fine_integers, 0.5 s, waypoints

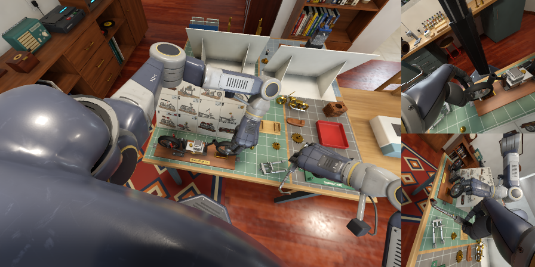R 362 -170 224, 36 6 -93, 7 99 9, 3, tips 15 34 124, 16 59 125, 7 45 63, -10 43 56, -22 41 51. L 364 36 149, -6 20 -98, 95 32 0, 12, tips 14 -32 124, 25 -58 126, 6 -59 125, -10 -43 56, -22 -42 51. Base. Head 29 62. Camera 79 19 706, 42 24 -88, 48 -88 0
36250,-16977,22439,1150,27752,1143,301,1547,3392,12396,1565,5911,12519,678,4475,6280,-1025,4265,5579,-2169,4131,5106,36449,3601,14855,-17325,-24114,-1823,1196,1447,-3198,12427,2500,-5847,12550,577,-5940,12508,-1050,-4329,5577,-2212,-4199,5112,0,0,0,5048,10759

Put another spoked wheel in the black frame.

36238,-16957,22465,1156,27755,1142,0,1785,5283,11697,1865,4012,11721,675,4483,6281,-1062,4219,5615,-2126,4128,5113,35598,5320,12854,-16906,-24545,-1960,56,1947,-6198,11127,2062,-4297,11944,511,-4533,11876,-1070,-4362,5546,-2142,-4113,5081,-1,-7,-1,5043,10757
